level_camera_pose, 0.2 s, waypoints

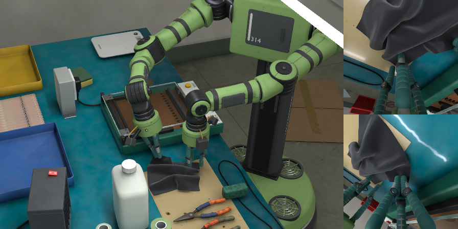R -21 1191 1364, 28 95 -13, -96 28 1, 2. L 94 1202 1342, 0 100 0, -98 0 19, 32. Camera 1974, 1 60 80, 100 -2 0
R495798591528595487404528501002 L524800586500600500402500519032

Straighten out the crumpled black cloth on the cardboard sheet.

R495798591528595487404528501000 L524802586500600500402500519032
